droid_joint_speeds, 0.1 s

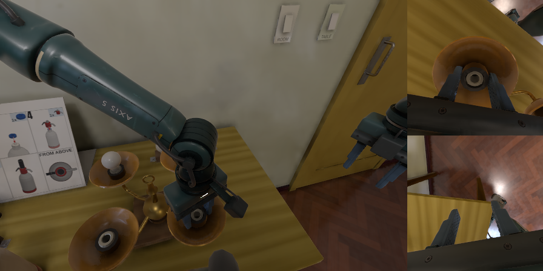R joints 122 68 -117 114 -79 88 93, 401 -321 215, 1 0 -100, -76 -64 -1, 54. L joints 121 15 -122 123 -74 56 135, 311 38 141, 0 0 -100, -64 77 1, 43. Torso joints 350. Base. Camera 114 8 528, 77 7 -63, 9 -100 0

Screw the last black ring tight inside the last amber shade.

[0.00, 0.01, 0.00, 0.00, 0.00, 0.00, 0.00, 0.51, -0.21, 0.10, 0.20, 0.00, -0.16, 0.23, -2.11, 0.64, 0.000, 0.000, 0.000, 0.00]
